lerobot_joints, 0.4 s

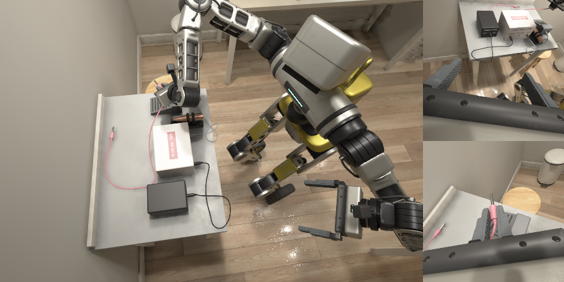R joints 122 32 -132 111 -104 105 144, 450 -315 169, 20 -79 -58, -97 -24 0, 13. L joints -27 61 79 141 -61 87 -3, 271 284 279, 57 -55 -61, -68 -73 2, 110. Torso joints 325. Base. Camera 558 258 903, -22 -36 -91, -89 46 3
{"right_j1.pos": 121.8, "right_j2.pos": 32.3, "right_j3.pos": -131.6, "right_j4.pos": 110.5, "right_j5.pos": -103.9, "right_j6.pos": 105.0, "right_j7.pos": 143.9, "right_grip.pos": 11, "left_j1.pos": -27.4, "left_j2.pos": 61.3, "left_j3.pos": 78.8, "left_j4.pos": 141.4, "left_j5.pos": -60.6, "left_j6.pos": 87.0, "left_j7.pos": -3.4, "left_grip.pos": 100, "t1.pos": 324.6, "forward.pos": 0.0, "left.pos": 0.0, "turn_left.pos": 0.0}

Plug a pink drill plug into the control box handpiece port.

{"right_j1.pos": 121.7, "right_j2.pos": 32.2, "right_j3.pos": -131.6, "right_j4.pos": 110.1, "right_j5.pos": -103.8, "right_j6.pos": 105.0, "right_j7.pos": 143.7, "right_grip.pos": 0, "left_j1.pos": -27.5, "left_j2.pos": 61.4, "left_j3.pos": 78.5, "left_j4.pos": 141.3, "left_j5.pos": -60.8, "left_j6.pos": 86.9, "left_j7.pos": -3.5, "left_grip.pos": 100, "t1.pos": 324.6, "forward.pos": -75.2, "left.pos": 1.2, "turn_left.pos": -2.0}
